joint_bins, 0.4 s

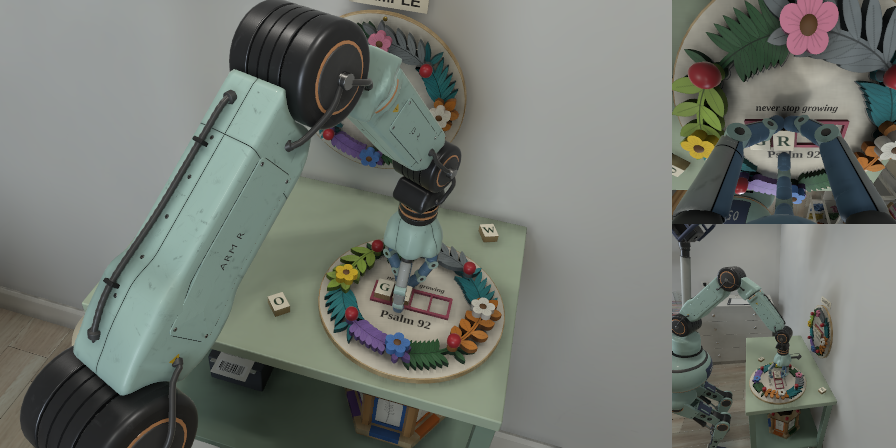R joints 22 34 97 6 41 93, 457 -199 32, -1 0 -100, -50 -87 0, 31, tips 0 -8 147, 6 4 147, -47 27 147. Torso joints 231. Base. Camera -280 -272 812, 72 19 -67, 29 -96 4

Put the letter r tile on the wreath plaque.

125 117 133 127 134 124 53 128 128 128 128 128 128 128 128 128 128 128 128 128
